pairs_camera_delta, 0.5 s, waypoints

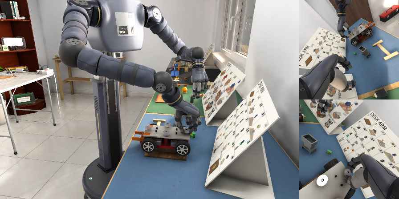R 138 115 771, 0 94 33, 97 -7 22, 16, tips 14 33 123, 23 65 125, 6 63 124, -10 40 61, -21 40 55. L 232 -25 1039, 0 94 33, 7 -33 94, 37, tips 14 -20 125, 23 -73 125, 7 -73 125, -10 -40 66, -21 -39 59. Base. Camera 1216, 0 -94 -33

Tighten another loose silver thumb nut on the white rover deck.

R: position x=+1 y=-1 z=+2 rotation rx=+0.2 ry=+36.3 rz=+12.7 grip=-15 thumb thumb_x=+5 thumb_y=+21 thumb_z=-7 index index_x=-2 index_y=-13 index_z=-4 middle middle_x=+0 middle_y=-9 middle_z=-2 ring ring_x=+0 ring_y=+1 ring_z=-4 little little_x=+0 little_y=+1 little_z=-4 | L: position x=+0 y=+0 z=+1 rotation rx=+0.0 ry=-0.5 rz=-0.3 grip=+1 thumb thumb_x=+0 thumb_y=+0 thumb_z=+0 ring ring_x=+0 ring_y=+0 ring_z=+0 little little_x=+0 little_y=+0 little_z=+0 | base forward=+0 left=+0 turn_left=+0.0
